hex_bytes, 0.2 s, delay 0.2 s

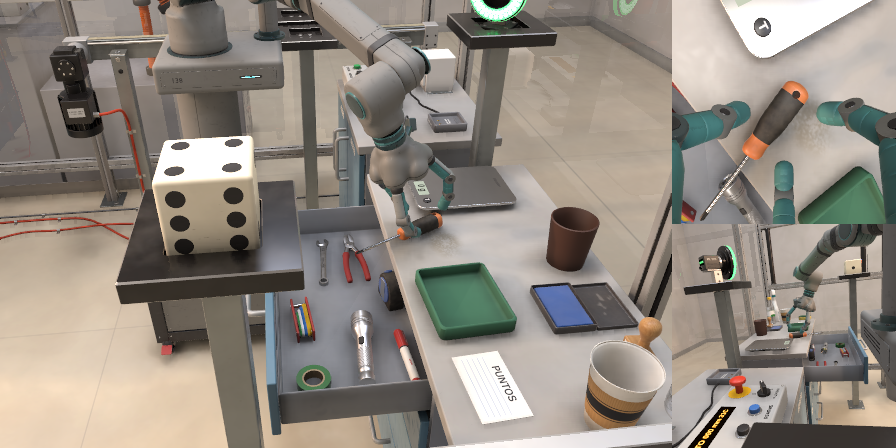R 160 637 997, 36 93 12, 61 -14 -78, 74, tips 0 -47 179, 40 23 179, -41 24 179. Camera 836, -1 55 83, 100 1 0

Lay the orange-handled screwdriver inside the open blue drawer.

83D8197FE80A69489B98D800800800800800800800800800
